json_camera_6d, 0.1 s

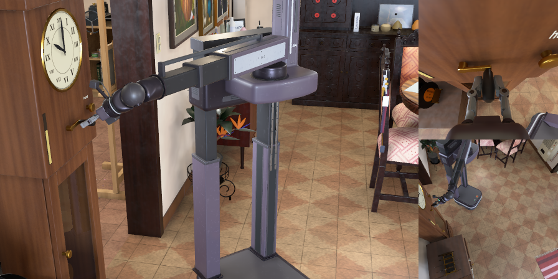R -394 -54 1763, -82 43 37, 22 -36 91, 21. Camera 1935, -1 -93 -37
{"arm": {"position": [-0.394, -0.054, 1.763], "rotation": [-0.525, -0.828, -0.196, 0.223, -0.356, 0.907], "gripper": 0.021}}

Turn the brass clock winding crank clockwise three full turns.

{"arm": {"position": [-0.392, -0.029, 1.773], "rotation": [-0.657, -0.743, -0.129, 0.228, -0.359, 0.905], "gripper": 0.018}}
